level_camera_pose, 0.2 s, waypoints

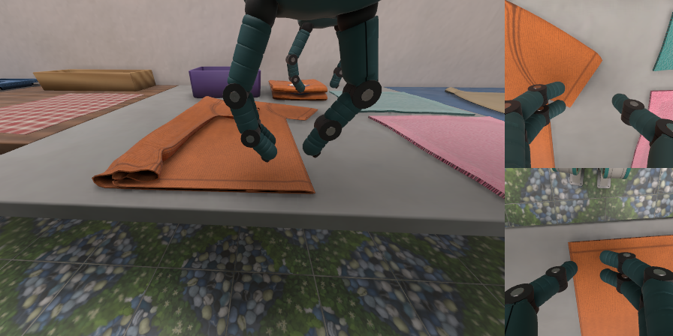R 35 66 144, -1 100 -1, -100 -1 6, 24, tips 0 -21 146, 12 20 147, -12 20 147. L 133 48 384, 10 100 -1, 99 -10 -5, 52, tips 0 35 146, 12 -34 147, -12 -34 147. Base. Head 11 34. Camera 117, 0 56 83, 100 0 0
R509517286499600499400499506024t500500500i500500500m500500500 L533512346510600499599490495052t500500500i500500500m500500500 B500500500 E500500

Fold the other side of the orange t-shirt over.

R509517286499600499400499506025i500500501 L533513347508600499600492495030t500488500i500512500m500512500 E499500
